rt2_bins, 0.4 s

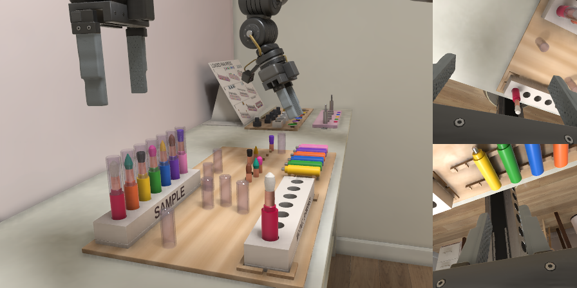R 407 -279 164, -41 15 -90, -32 -95 -1, 33. L 623 212 274, 0 0 -100, 0 -100 0, 110. Base. Camera 424 650 315, 18 -95 -24, -98 -18 -4

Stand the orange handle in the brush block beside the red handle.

0 122 71 82 127 125 149 178 128 128 128 128 128 128 0 128 128 128
